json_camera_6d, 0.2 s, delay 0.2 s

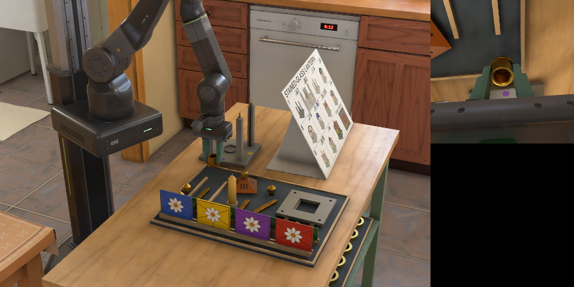R -7 42 1891, 1 89 46, -90 -19 39, 31. Base. Camera 958, -1 -89 -46
{"arm": {"position": [-0.007, 0.042, 1.891], "rotation": [-0.434, 0.418, -0.798, -0.901, -0.189, 0.391], "gripper": 0.031}, "base": [0.000, 0.000, 0.000]}

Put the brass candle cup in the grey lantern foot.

{"arm": {"position": [-0.001, -0.035, 1.871], "rotation": [-0.426, 0.420, -0.801, -0.904, -0.185, 0.384], "gripper": 0.000}, "base": [0.000, 0.000, 0.000]}
